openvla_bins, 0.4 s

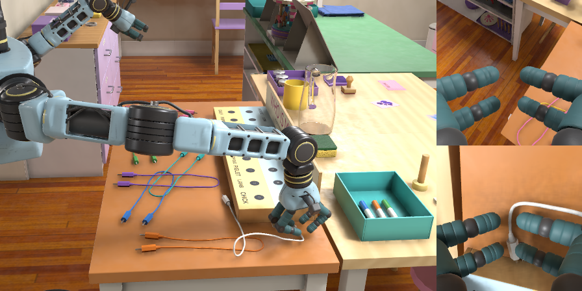R 185 195 1210, 11 88 46, -95 23 -21, 14, tips 19 -15 108, 19 14 108, -19 14 108, -19 -14 108. L -266 -386 1904, 58 39 72, 64 34 -69, 18, tips 19 17 109, 19 -17 109, -19 -17 109, -19 17 109. Base. Camera 696, 2 -91 -42

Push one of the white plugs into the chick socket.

128 138 132 128 128 128 32 128 128 128 128 128 128 128 128 128 128 128 128 128 128 128 128 128 128 42 128 128 128 128 128 128 128 128 128 128 128 128 128 128 128
